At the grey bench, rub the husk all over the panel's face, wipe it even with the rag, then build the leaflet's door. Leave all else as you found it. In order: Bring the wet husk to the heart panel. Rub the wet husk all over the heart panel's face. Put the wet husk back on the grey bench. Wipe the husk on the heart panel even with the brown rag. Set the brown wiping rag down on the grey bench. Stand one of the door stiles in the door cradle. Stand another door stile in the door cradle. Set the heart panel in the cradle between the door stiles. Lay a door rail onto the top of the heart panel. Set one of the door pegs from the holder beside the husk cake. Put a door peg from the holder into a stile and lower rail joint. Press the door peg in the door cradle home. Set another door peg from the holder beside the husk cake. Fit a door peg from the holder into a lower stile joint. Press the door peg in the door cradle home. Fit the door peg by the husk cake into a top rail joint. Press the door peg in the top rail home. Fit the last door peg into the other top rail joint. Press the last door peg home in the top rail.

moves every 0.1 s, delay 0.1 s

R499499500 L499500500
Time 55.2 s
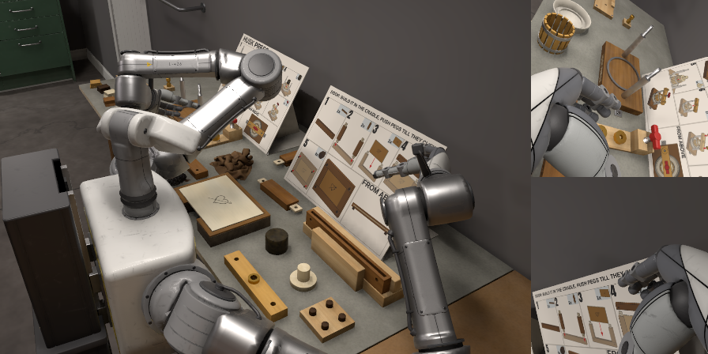C532 R570631474450539577582492557103t509490633i525612635m507613635r489613631e563674355 L443649585582539542556463426104t509510633i525388635m506387635r489387631e497611544

R499498500 L499498500
R499495500e500497501 L499495499e503498498
R499491499e500493501 L499492499e502494498
R498487499e500489500 L498488500e502490499
R498484500e500485501 L498484500e502487498
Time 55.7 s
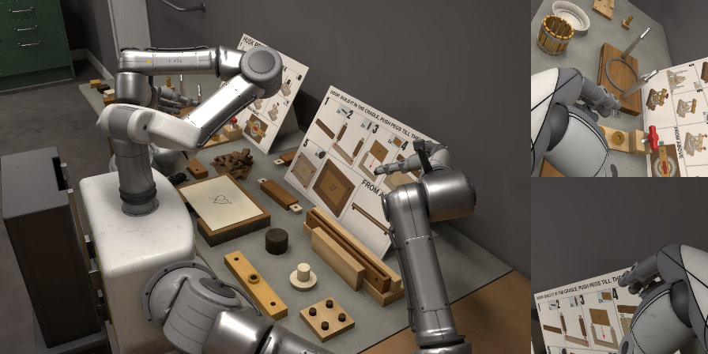C532 R570628474450539577582492557103t509490633i525612635m507613635r489613631e563671355 L443646585582539542556463426104t509510633i525388635m506387635r489387631e497608544

R499480500e500482501 L499481499e503484498
R499477499e500479501 L499478499e503481497
R499474499e501477502 L499474500e503479496
R499474500e501477502 L499474500e503479496
R499475500e501477502 L499475500e503479496
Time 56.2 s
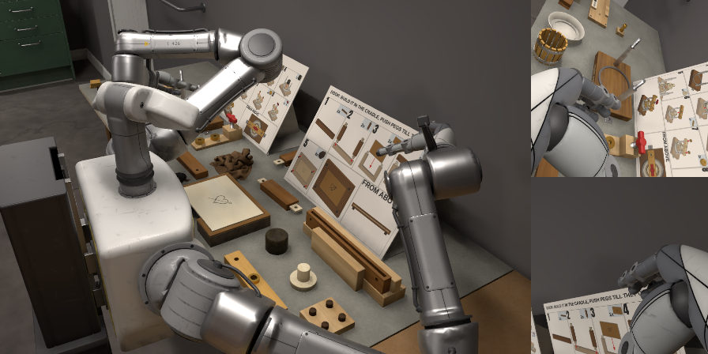C532 R570615474450539577582492557103t509490633i525612635m507613635r489613631e563659355 L443633585582539542556463426104t509510633i525388635m506387635r489387631e497596544

R499477500e500478501 L499477500e503480497
R499478499e500479501 L499478499e503481498
R499478499e500480501 L498479499e502481499
R498478500e500480501 L498478500e502482498
R498479500e500480501 L499479500e503483498
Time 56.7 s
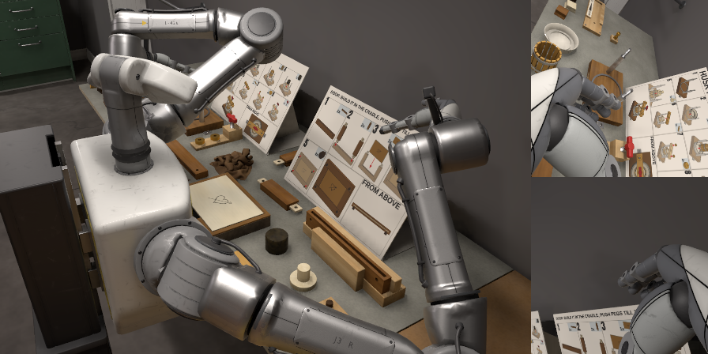C532 R570603474450539577582492557103t509490633i525612635m507613635r489613631e563647355 L442621585582539542556463426104t509510633i525388635m506387635r489387631e497584543

R499478500e500480501 L499479499e503482498
R499479500e500480501 L499479499e503481498
R499478500e500479501 L499478500e503481498
R499477499e500478501 L499477500e503480498
R498476499e501478501 L498476499e503479497
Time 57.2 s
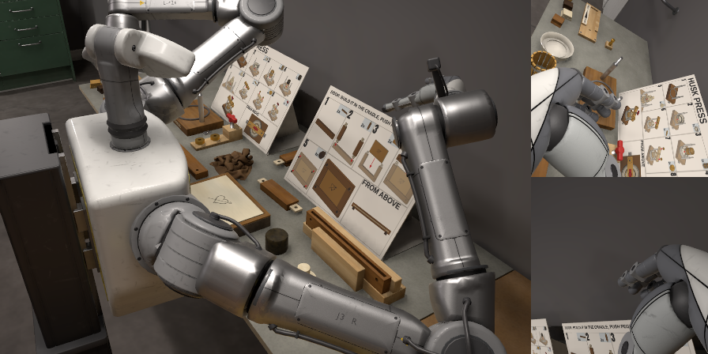C532 R570592474450539577582492557103t509490633i525612635m507613635r489613631e563635355 L443610585582539542556463426104t509510633i525388635m506387635r489387631e497573543

R498478499e501480501 L498478499e503481497
R499479500e501481502 L499480500e503483498
R499478500e501480502 L499479500e503482498
R499479500e500480501 L499479500e503482498
R498478499e500479501 L498478499e503482498
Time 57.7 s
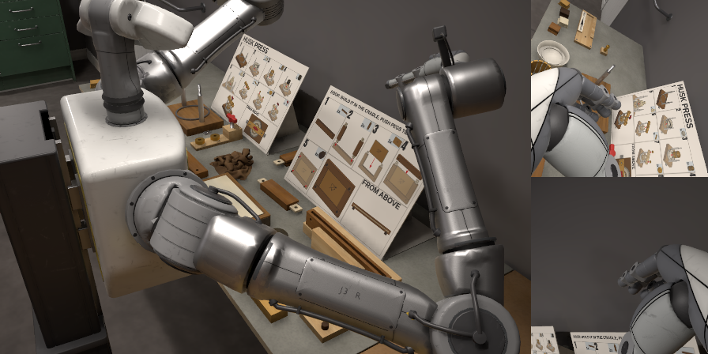C532 R570580474450539577582492557103t509490633i525612635m507613635r489613631e563624355 L443598585582539542556463426104t509510633i525388635m506387635r489387631e497561543

R498479499e500480501 L498479499e503482498
R499479500e500480501 L498480500e503482498
R499478500e501480502 L499479500e503482498
R499477500e501479502 L499478500e503481497
R499478499e500480501 L499478499e503481497
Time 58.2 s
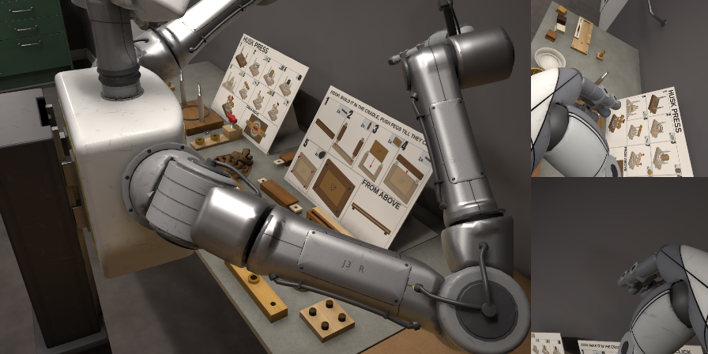C532 R570569474450539577582492557103t509490633i525612635m507613635r489613631e563612355 L443587585582539542556463426104t509510633i525388635m506387635r489387631e497550543

R498479499e500480501 L498479499e503482498
R498479500e500480501 L498479499e503483498
R498478500e501480502 L499479500e503483497
R499479500e500481502 L499480500e504483497
R499479499e500481501 L499479500e503482498
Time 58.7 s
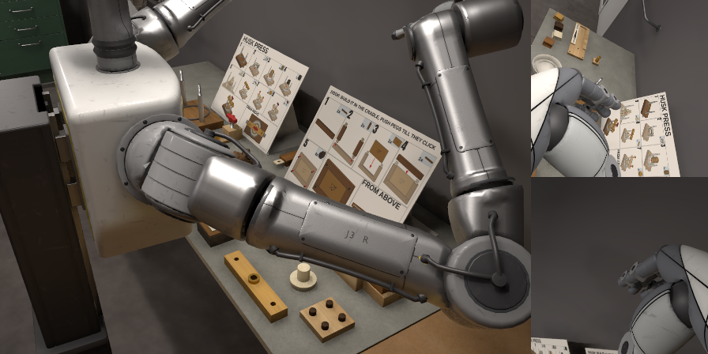C532 R570558474450539577582492557103t509490633i525612635m507613635r489613631e563601355 L443576585582539542556463426104t509510633i525388635m506387635r489387631e497539543

R499480499e500481501 L498480499e503482499
R498483499e499483500 L498483499e503484500
R498487500e499487500 L498488499e503488500
R498491500e500492501 L499492500e503493498
R499495500 L499495500e504499497
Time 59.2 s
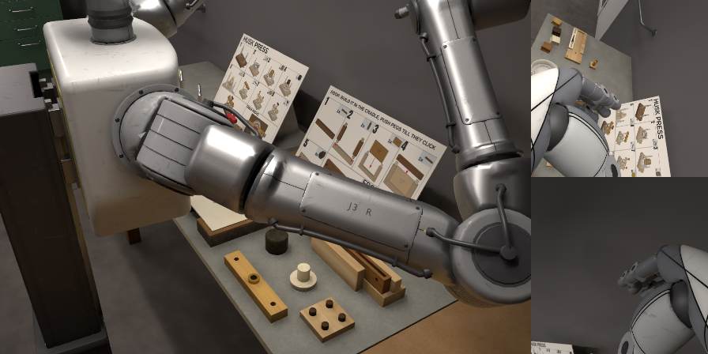C532 R570550474450539577582492557103t509490633i525612635m507613635r489613631e563593354 L443568585582539542556463426104t509510633i525388635m506387635r489387631e496530544

hold
hold
hold
hold
B497500500
B488500502
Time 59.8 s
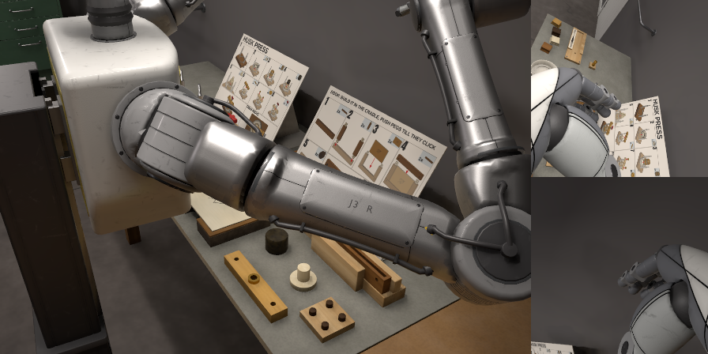C532 R570550474450539577582492557103t509490633i525612635m507613635r489613631e562593354 L443568585582539542556463426104t509510633i525388635m506387635r489387631e496530544

R497498499 B476499504
B464498505
B454498506
B446498507
B440498508
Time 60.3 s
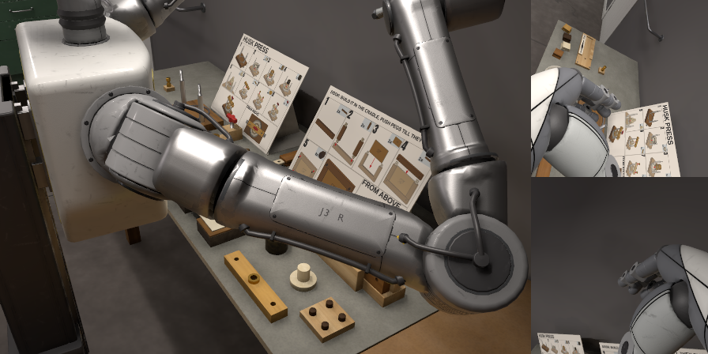C532 R557550469449539576581492558103t509490633i525612635m507613635r489613631e551593349 L428568579581539543557463427104t509510633i525388635m506387635r489387631e481529539

B436497509
B435497509
B436497508
B440498508
B446498508
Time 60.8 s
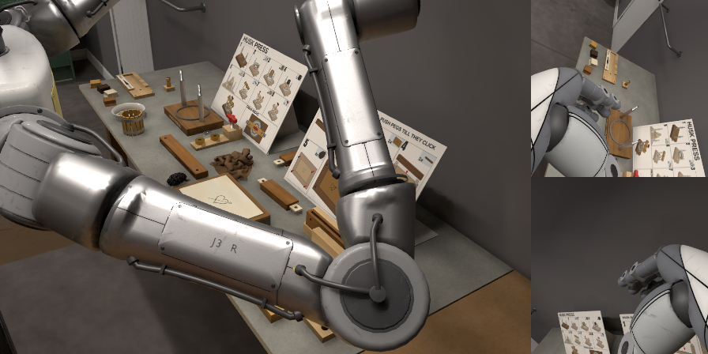C532 R522549455446539575579492561103t509490633i525612635m507613635r489613631e518593335 L389567561580539546559463429104t509510633i525388635m506387635r489387631e442530521

B454498506
B464499505
B476499503
B488499501
hold
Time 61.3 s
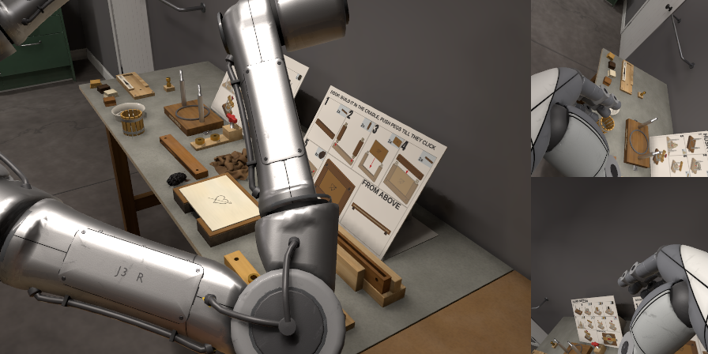C532 R504549448445539574578492562103t509490633i525612635m507613635r489613631e505593329 L369567551579539547561463430104t509510633i525388635m506387635r489387631e427530513

hold
hold
hold
hold
hold
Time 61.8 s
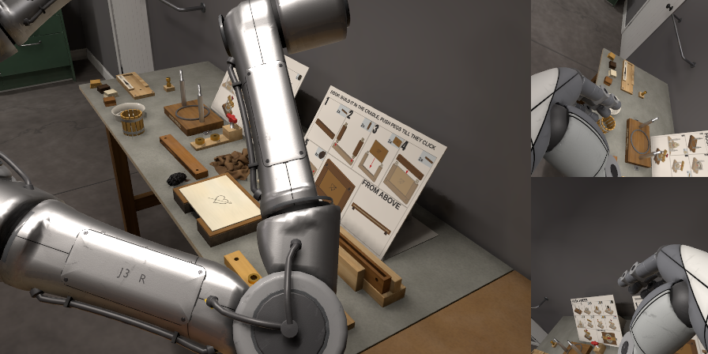C532 R505550448445539574578492562103t509490633i525612635m507613635r489613631e505593329 L370568551579540547561463430104t509510633i525388635m506387635r489387631e426530514

hold
hold
hold
Lr500504501
Lr499525499
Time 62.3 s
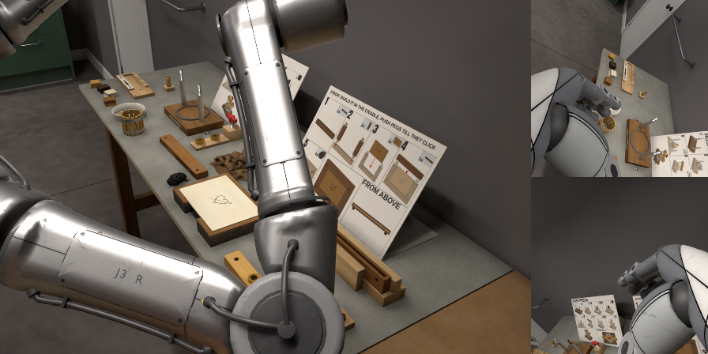C532 R505550448445539574578492562103t509490633i525612635m507613635r489613631e505593329 L370568551579539547561463430104t509510633i525388635m506387635r489387631e426530513

Li501500500r499561478
R498499499 Lr501562450
Lr502535445
Lr502508465
Lr500499489
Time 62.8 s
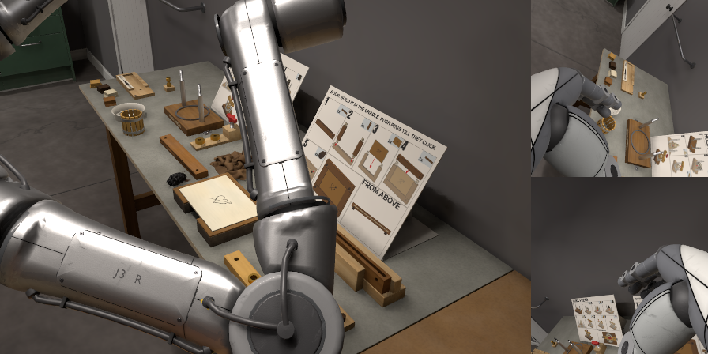C532 R504550448445539574578492562103t509490633i525612635m507613635r489613631e505593329 L370567551579539547561463430104t509510633i526388635m506387635r489457578e426530514

Lr500500496
R500502498500500498500t500502501i500498501m500498500r500498500 L497496504500498502500t501496501i500503501m500502500e510503490
R505511495500500493500t501505501i500494501m500494500r500494500 L497484518501492510500t501492501i500507501m500506500e527511470
R510520491500499489500t501508500i500491500m500491500r500491500 L503473530502488518500t502490500i500509500m500509500e543533460
R513525489499499488500t502510500i500493499m500490500r500490500 L520472532504488520500t502490500i500510499m500510500e548561461
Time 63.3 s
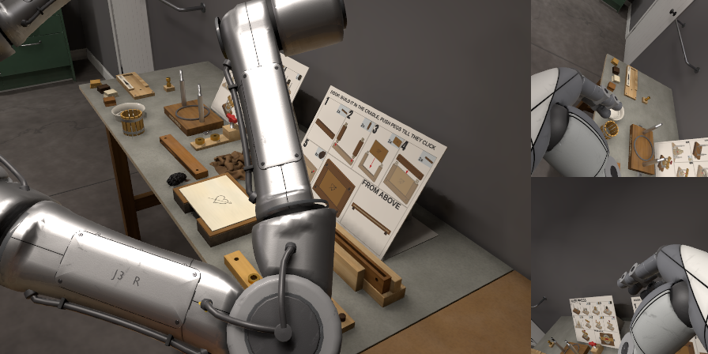C532 R506553447448543574577487562097t509494634i525606637m507608635r489609631e503595326 L368564556571546553569469434095t510504634i526394636m506392635r489456571e435534505

R513526489499500488500t502510500i500495498m500490500r500490500 L535481531504490518500t502491500i500509499m500510500e543577465
R511525491499500488500t502510500i500495499m500489500r500490500 L543494527504494516500t502490500i500510500m500511500e534576464
R509523491499499487500t502510500i500493500m500489500r500489500 L545505523503496513500t501496500i500506500m500505500e523569465
R508522491499499487500t502510500i500491500m500494500r500495500 L544513518502498510500t501496500i500505500m500505500e517564466
R509523491500499488500t501504500i500494500m500495500r500495500 L543519513501499509500t500496500i500503500e508568474
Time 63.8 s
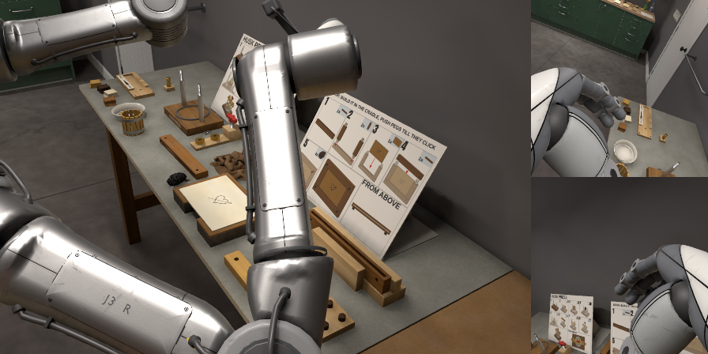C532 R514567441458555572571470564066t512510634i525595635m506591635r489592631e499602318 L388559571547562563582495443068t512491634i526408635m506406635r489456571e451569488

R510524491499499488500t500503500i500495500m500496500r500496500 L542525510500500508500t500501500i500501500m501500500e498578487
R511525491499500487500t500501500i500498500m500499500 L540531508500501506500t500501500m500501500e489580494
R511525492499500487500t501511499i500493500m500497499 L537535507499502505500t500501500e483575496
R510524492499499488500t500501500i500498500m500499500 L534537504498502505500t500499500m500502500e478569497
R509524491499499488500 L531539501498502505500e474564497
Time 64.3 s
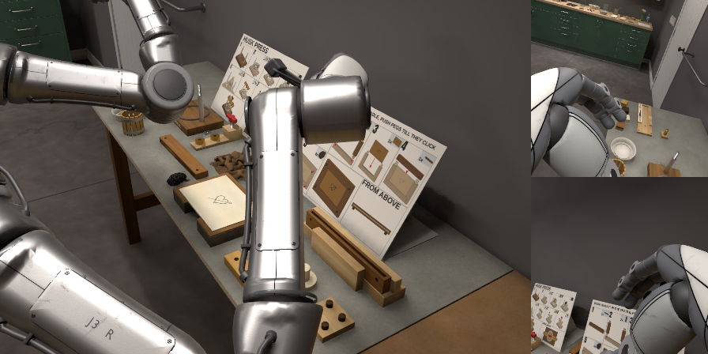C532 R521581436471564571562455565051t513519634i525586635m506587635r489587631e493608312 L410575576538569562582506443065t512490634i526409635m507408635r489456571e445609483

R509524491499499488500i500501500 L529541499497502504500e471560498
R510524491499500487500 L526542497497502503500e468555499
R510525491499500487500 L523543496497502503500e466550500
R510525491499499488500 L521544494496501503500e464545500
R510524491499499488500 L519545493496501503500e462541501
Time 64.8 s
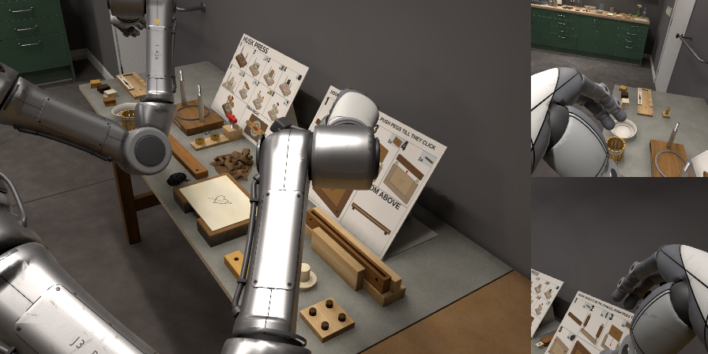C532 R528596431486570570549443566055t513515634i525587635m506587635r489587631e488613307 L425598574533574558580510441064t512489634i526409635m507409635r489456571e427638482

R510524491500499487500 L517546491496502502500e461537502
R510525492500500487500 L514547489495502502500e461534503
R510525492499500488500 L512546488495501502500e462529504
R510525491499499488500 L510546487495501502500e465525501
R510525491499499487500 L508546485495501502500e469521495
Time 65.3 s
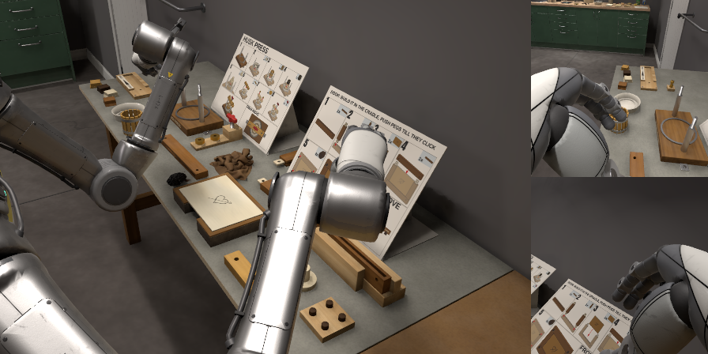C532 R535610426502572569533434567055t513515634i525587635m506587635r489587631e482618302 L435624568530580552579510440064t512489634i526409635m507409635r489456571e407656482

R510525491499500487500 L506546483495501502500e473518491
R510525491499500488500 L505546482495500502500e475516489
R509522492499500490500 L503546481495500502500e476514489
R504511496499500494500 L502545479494500502500e476513489
R500503499 L500544479494500501500e476511491
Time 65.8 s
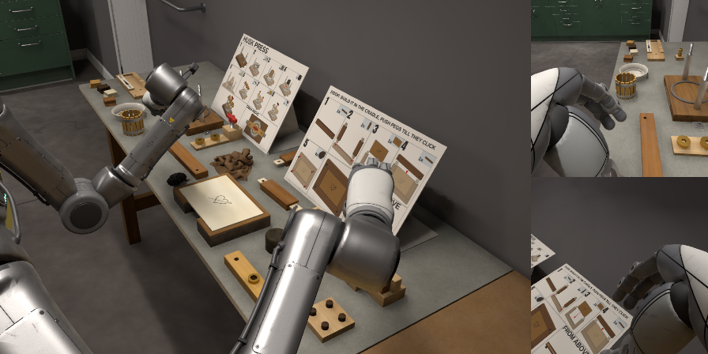C532 R542623421517571569518429568055t513515634i525587635m506587635r489587631e479621300 L438650558526585546579508439064t512489634i526409635m507409635r489456571e392665475

L499543482495500501500e477510492
R498498501500500500500 L498542485496500501500e481508489
L498539491e483507493
L499533497499500500500e485505497
L498518500e493502500
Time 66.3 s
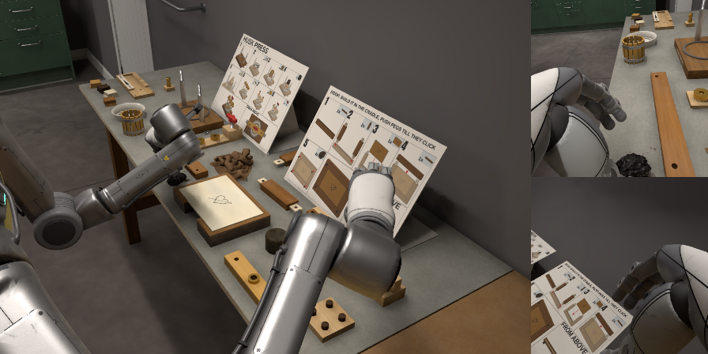C532 R542623421517571569518429569055t513515634i525587635m506587635r489587631e479621300 L438673550524588541579506439064t512489634i526409635m507409635r489456571e381669470

hold
L499500500
hold
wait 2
R497498501 L497499501
R496498501
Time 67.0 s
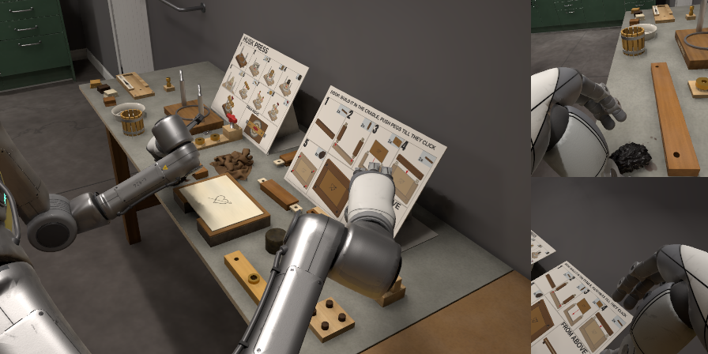C532 R542623421517571569518429569055t513515634i525587635m506587635r489587631e479621300 L438676550524588540579506439064t512489634i526409635m507409635r489456571e380670470

hold
hold
hold
L495505506500508500500
L492511511500515500500
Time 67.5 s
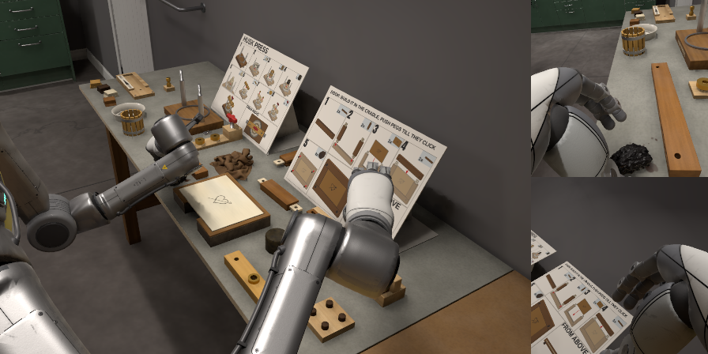C532 R541623421517571569518429569055t513515634i525587635m506587635r489587631e479621300 L438677550526588539577506436064t512489634i526409635m507409635r489456571e378670471

L491513512500517500500
L492514510500516500500e464504515
L494517508500513499500e463501521
L496520506500509499500e468499520
L498522504500505499500e477498518
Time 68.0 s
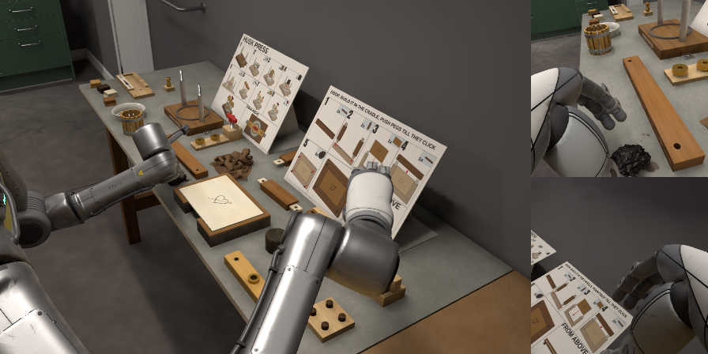C532 R541623422517571569518429569055t513515634i525587635m506587635r489587631e479621300 L435686555535588532558506419064t512489634i526409635m507409635r489456571e360672478

L499522502e484498515
L499514501499501500500e492498509
Le498499504
hold
hold
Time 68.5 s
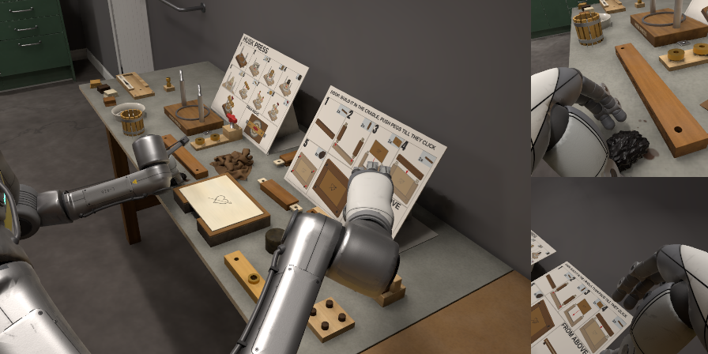C532 R541623422517571568518429569055t513515634i525587635m506587635r489587631e479621300 L435692556535588530556506418064t512489634i526409635m507409635r489456571e355671482

Lt500498500i500502500m500502500
Lt501495500i500505500m500505500
Li500505500m500505500
Lt501496500i500505500m500505500
Lt501496500i500505500m500505500
Lt501496500i500505500m500505500
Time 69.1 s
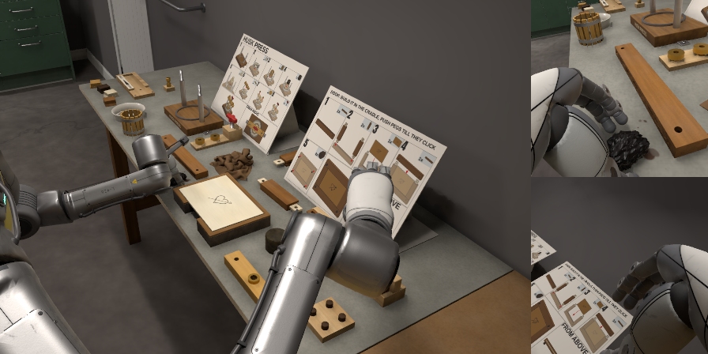C532 R541623422517571568518429569055t513515634i525587635m506587635r489587631e479621300 L435692556535588530556506418053t513484634i526415635m507415635r489456571e355671482

Lt501496500i500505500m500505500
Lt501496500i500504500m500505500
Lt501496500i500504500m500505500
Lt501496500i500504500m500505500
Lt501496500i500504500m500505500
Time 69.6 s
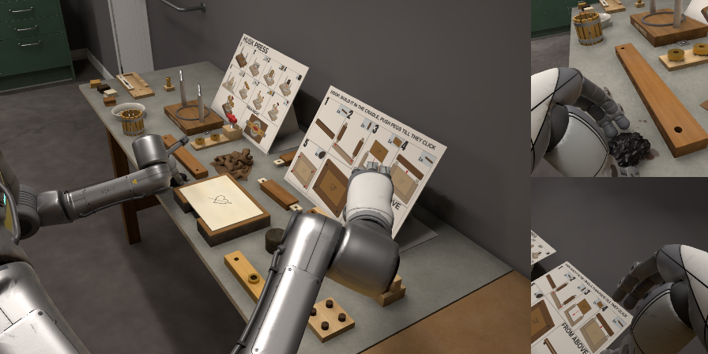C532 R541623422517571568518429569055t513515634i525587635m506587635r489587631e479621300 L435692556535588530556506418039t514478634i526423635m507423635r489456571e355671482

Li500504500m500506500
Lt501496500i500504500m500506499
Lt501495500i500504500m500507499
L499500500i500504500m500507499
Lt500497500i500505500m500504499
